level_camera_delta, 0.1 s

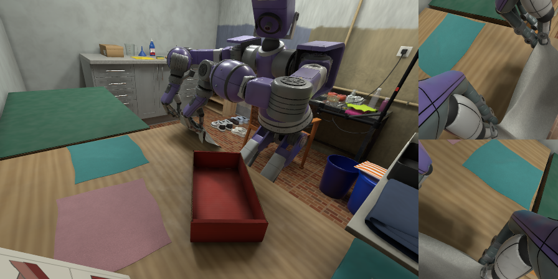R -119 319 835, 34 92 19, -72 38 -59, 0, tips 12 38 124, 21 49 125, 4 51 126, -13 47 122. L -15 318 711, 35 93 13, 91 -37 16, 0, tips 14 -39 125, 20 -52 126, 3 -50 125, -13 -47 121. Base. Camera 406, 4 46 89, 100 -8 0

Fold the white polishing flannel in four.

R480509484494500510500t505520493i499489496m501492496r500500500 L480509484496500510500t502479492i499515494m501506497 B500500500
